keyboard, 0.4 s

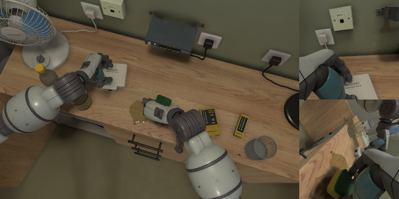R 34 992 286, 15 89 44, -95 0 32, 41, tips 21 24 154, 30 87 155, 6 84 155. L -177 993 446, 39 92 11, 9 8 -99, 40, tips 22 -28 153, 30 -88 154, 6 -88 154. Camera 1845, 0 95 31, 100 0 0

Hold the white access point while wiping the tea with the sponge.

R> a5 f2 w1 x15 L> r1 middle 0 0 1
